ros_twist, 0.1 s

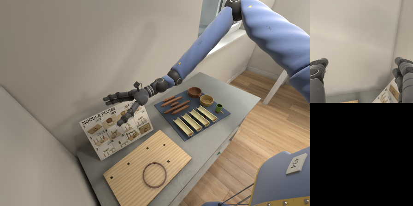R 783 59 1222, 34 94 -9, 94 -34 -7, 152, tips 0 -92 177, 15 90 178, -15 90 178. Base. Camera 343 274 1678, 47 -54 -69, -79 -61 -7

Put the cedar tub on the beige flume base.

twist: {linear: {x: -0.003, y: 0.012, z: 0.001}, angular: {x: 0.00, y: 0.00, z: 0.00}}
gripper: {position: 0.152}
thumb: {thumb_x: 0.000, thumb_y: 0.000, thumb_z: 0.000}
index: {index_x: 0.000, index_y: 0.000, index_z: 0.000}
middle: {middle_x: 0.000, middle_y: 0.000, middle_z: 0.000}
cmd_vel: {linear: {x: -0.003, y: 0.115}, angular: {z: -0.39}}
